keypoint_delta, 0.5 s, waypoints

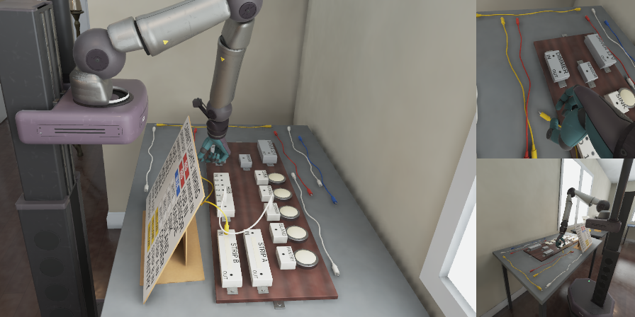R -78 652 1218, -48 87 -12, 55 41 73, 9, tips 18 30 106, 18 64 108, 7 43 74, -10 40 66, -21 39 60. Base. Camera 1510, 3 46 89, 100 -6 0

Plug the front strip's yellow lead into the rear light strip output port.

R488519450528521538504495562t500500500i500500500m500500500r500500500l500500500
